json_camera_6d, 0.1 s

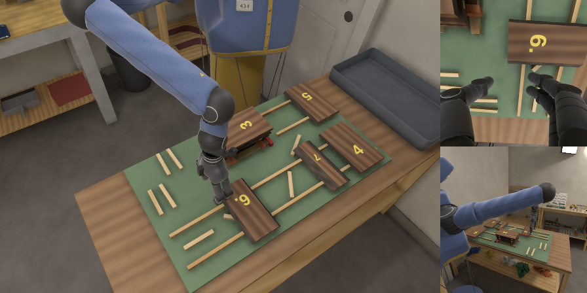R -23 133 1028, -1 59 80, 54 68 -50, 67, tips 0 -52 177, 15 37 178, -15 38 178. Base. Camera 1032, 1 -60 -80
{"arm": {"position": [-0.023, 0.133, 1.028], "rotation": [0.844, -0.425, 0.326, 0.535, 0.683, -0.497], "gripper": 0.067, "thumb": [0.000, -0.052, 0.177], "index": [0.015, 0.037, 0.178], "middle": [-0.015, 0.038, 0.178]}, "base": [0.000, 0.000, 0.000]}

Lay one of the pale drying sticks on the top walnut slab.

{"arm": {"position": [-0.045, 0.191, 1.006], "rotation": [0.840, -0.428, 0.333, 0.542, 0.675, -0.500], "gripper": 0.052, "thumb": [0.000, -0.040, 0.177], "index": [0.015, 0.032, 0.178], "middle": [-0.015, 0.033, 0.178]}, "base": [0.000, 0.000, 0.000]}
